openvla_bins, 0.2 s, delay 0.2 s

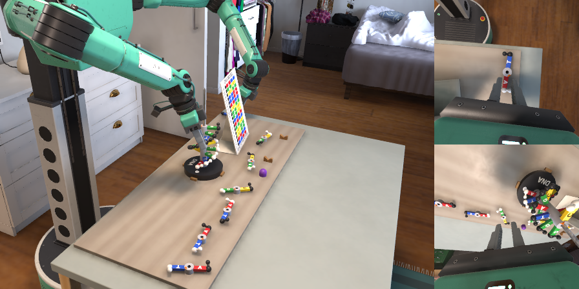R -46 -4 1238, 34 81 48, -9 -48 87, 21. L 93 -158 1780, -34 72 60, 51 -39 76, 21. Base. Camera 770, 3 -88 -48

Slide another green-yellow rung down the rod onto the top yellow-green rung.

150 154 137 128 126 127 49 128 128 128 128 128 128 49 128 128 128
